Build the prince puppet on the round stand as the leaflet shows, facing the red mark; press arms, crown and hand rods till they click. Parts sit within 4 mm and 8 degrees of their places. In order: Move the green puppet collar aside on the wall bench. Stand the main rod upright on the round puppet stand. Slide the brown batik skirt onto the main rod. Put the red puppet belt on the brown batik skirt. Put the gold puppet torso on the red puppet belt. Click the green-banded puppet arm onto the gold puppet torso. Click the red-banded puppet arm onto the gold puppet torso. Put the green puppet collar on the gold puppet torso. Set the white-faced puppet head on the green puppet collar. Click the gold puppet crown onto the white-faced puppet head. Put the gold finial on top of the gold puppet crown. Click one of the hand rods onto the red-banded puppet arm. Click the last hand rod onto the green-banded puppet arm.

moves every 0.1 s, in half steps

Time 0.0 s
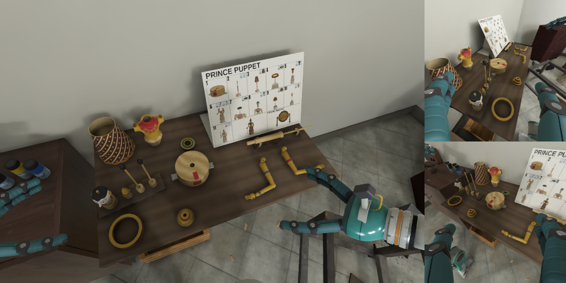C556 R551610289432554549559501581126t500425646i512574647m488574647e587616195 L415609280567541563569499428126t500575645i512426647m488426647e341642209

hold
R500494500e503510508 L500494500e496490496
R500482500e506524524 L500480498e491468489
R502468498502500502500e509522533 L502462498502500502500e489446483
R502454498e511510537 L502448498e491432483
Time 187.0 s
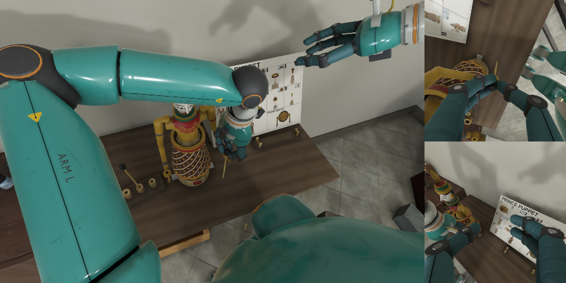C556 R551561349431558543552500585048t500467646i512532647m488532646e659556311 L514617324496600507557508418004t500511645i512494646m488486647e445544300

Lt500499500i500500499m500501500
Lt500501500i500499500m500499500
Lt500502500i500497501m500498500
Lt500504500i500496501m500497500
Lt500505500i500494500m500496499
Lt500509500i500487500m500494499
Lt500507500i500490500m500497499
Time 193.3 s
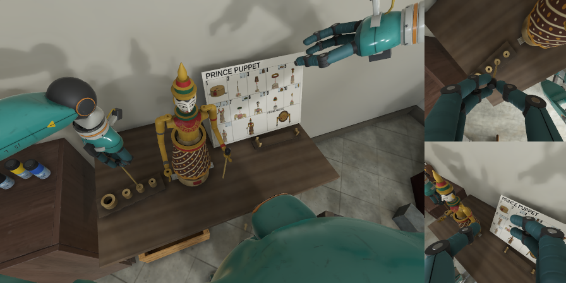C556 R551561349431558543552500585048t500467646i512532647m488532646e659556311 L439620317498600504596503471005t500509645i512486646m488489646e408549248

L498476499
Lt500490495
Li500509497
L499500502m500507497
L500496500m500508497
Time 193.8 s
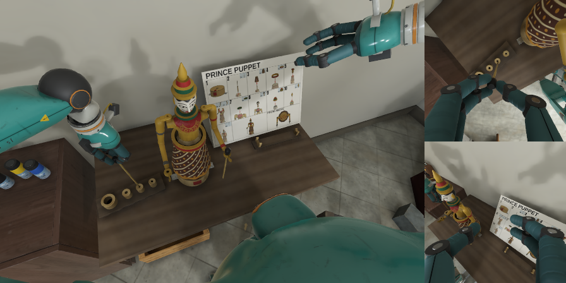C556 R551561349431558543552500585048t500467646i512532647m488532646e659556311 L439617317498600503596503471005t500509645i512486646m488489646e409548248

L505480498502502501500
L513460498501506503500t500489495
L525440495501508503500i500510497
L537428494501508503500
L545420492501506503500e512474511
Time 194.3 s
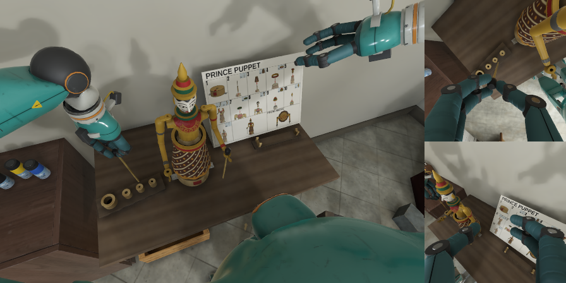C556 R551561349431558543552500585048t500467646i512532647m488532646e659556311 L444605316496600505594505467004t500509645i512486646m488489646e409545248

L550418490498506504500e515468519
L556418488498506504500
L557422489499508502500
L560426488501508503500
L562426489501506503500
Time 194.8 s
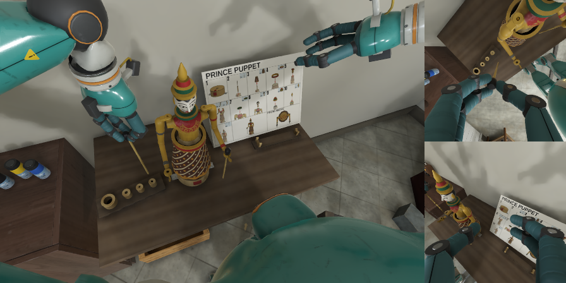C556 R551561349431558543552500585048t500467646i512532647m488532646e659556311 L459583313494600505592508460004t500509645i512486646m488489646e414537254

L563434488499504502500
L558446488499504502500
L546472490e519476519
L532496494
L515506497
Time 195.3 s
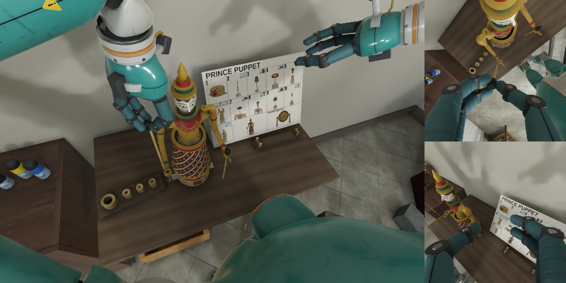C556 R551561349431558543552500585048t500467646i512532647m488532646e659556311 L473572310493600505590509458004t500509645i512486646m488489646e420530262

L504502500499500497500
L500502500
hold
hold
L500502500
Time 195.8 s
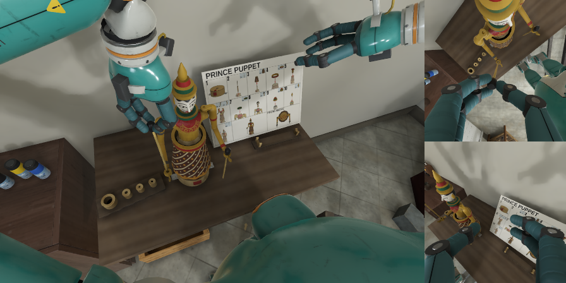C556 R551561349431558543552500585048t500467646i512532647m488532646e659556311 L474572310494600505590508458004t500509645i512486646m488489646e420530262

L501504498502500501500
L502504496
L502504496502500501500
L503510499
L502514501
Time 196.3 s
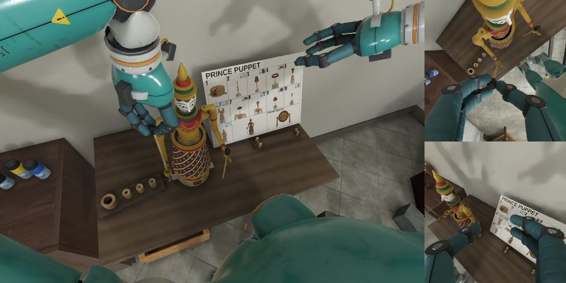C556 R551561349431558543552500585048t500467646i512532647m488532646e659556311 L475574309493600506590509458004t500509645i512486646m488489646e420531262

L500516500
L498520499i500510496
L498534499
L500548500
L499556502
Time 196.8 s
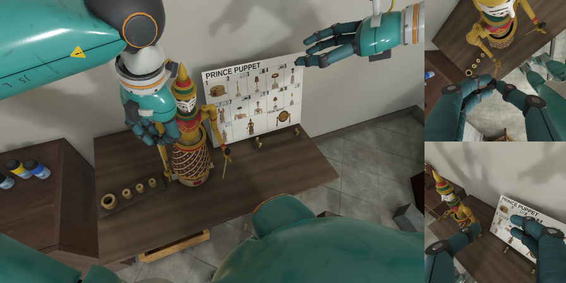C556 R551561349431558543552500585048t500467646i512532647m488532646e659556311 L474584309493600506590509458004t500509645i512486646m488489646e418533262

L499558502
L498558499e496512503
L498558499
L500556500
L500558500
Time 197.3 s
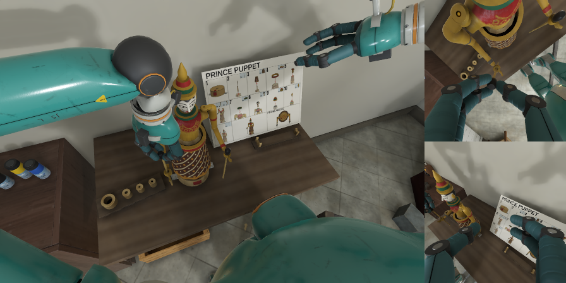C556 R551561349431558543552500585048t500467646i512532647m488532646e659556311 L474600309493600506590509458004t500509645i512486646m488489646e417538263

L499558502
L499558502
L498556499
L498550499
L500538500e503510511
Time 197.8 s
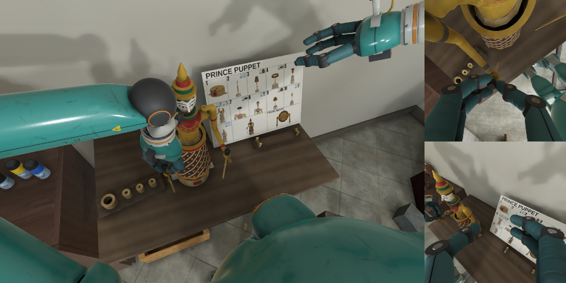C556 R551561349431558543552500585048t500467646i512532647m488532646e659556311 L474615310493600506590509458004t500509645i512486646m488489646e416544266

L500524500e503502506
Lt500490496
L500502500
hold
hold
